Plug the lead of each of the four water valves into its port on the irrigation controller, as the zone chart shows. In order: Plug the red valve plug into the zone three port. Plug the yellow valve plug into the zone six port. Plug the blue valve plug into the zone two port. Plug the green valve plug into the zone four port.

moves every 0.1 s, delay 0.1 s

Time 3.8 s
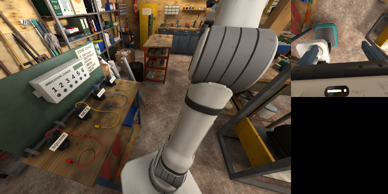C544 R576537364500600501595500530110e536519290 E482543

E606483
E616482
E605484
E575488
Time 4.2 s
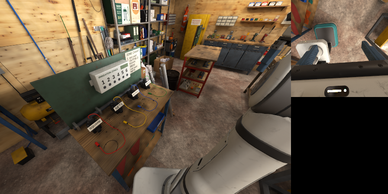C539 R629539314500600501599500483110e561520267 E509539

hold
hold
hold
hold
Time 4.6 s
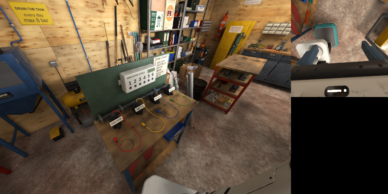C538 R640539295501600501595500469110e565521257 E518538

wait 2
R498501501500500500460
R488507507501499500460
R476513514501497500460
R464519521502496500500
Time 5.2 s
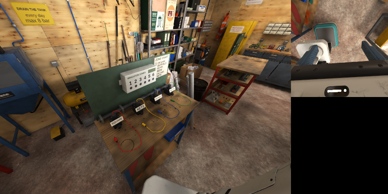C538 R639541296500600501595500469109e563520257 E518538

R458523526502495501460
R456524528503494501460
R456524528504493501460
R455525527504492501460
